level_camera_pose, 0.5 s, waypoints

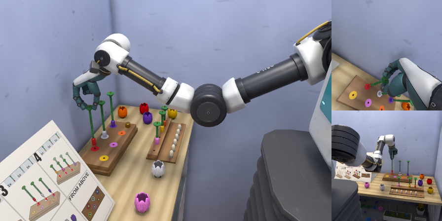R -244 386 731, 0 100 0, -97 0 23, 21, tips 15 28 124, 23 63 125, 6 64 125, -10 41 62, -22 39 56. Base. Camera 597, 1 48 88, 100 -3 0
R439596433500600500403500523021t500500500i500500500m500500500r500500500l500500500 B500500500

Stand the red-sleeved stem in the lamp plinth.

R439598433500600500403500523006t501504500i500499500m500498499
